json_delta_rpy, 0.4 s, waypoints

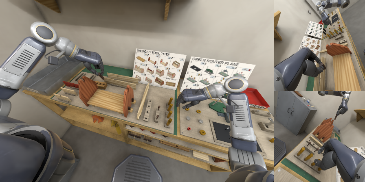R 424 -195 173, 0 18 -98, 4 98 18, 11, tips 15 29 124, 15 66 125, 7 43 74, -10 40 66, -21 39 59. L 477 274 312, 16 -3 -99, -32 95 -8, 0, tips 15 -36 124, 16 -56 125, 7 -45 64, -10 -43 57, -22 -41 52. Base. Head 9 49. Camera 111 12 625, 65 10 -75, 15 -99 0

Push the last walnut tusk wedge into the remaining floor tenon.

{"right": {"position": {"x": 0.0, "y": -0.1, "z": 0.0}, "thumb": {"thumb_x": -0.3, "thumb_y": 0.0, "thumb_z": -0.1}, "index": {"index_x": -0.5, "index_y": 0.1, "index_z": -0.2}, "middle": {"middle_x": -0.1, "middle_y": -0.4, "middle_z": -0.4}, "little": {"little_x": 0.2, "little_y": 0.0, "little_z": -0.2}}, "left": {"position": {"x": 12.8, "y": 91.4, "z": 1.4}, "rotation": {"roll": -9.3, "pitch": 4.5, "yaw": 21.8}, "thumb": {"thumb_x": 0.8, "thumb_y": -7.0, "thumb_z": -2.1}, "index": {"index_x": 0.9, "index_y": 8.0, "index_z": -2.3}, "middle": {"middle_x": 0.0, "middle_y": 0.1, "middle_z": 0.0}, "ring": {"ring_x": 0.0, "ring_y": -0.1, "ring_z": 0.0}, "little": {"little_x": 0.3, "little_y": 0.0, "little_z": 0.1}}}
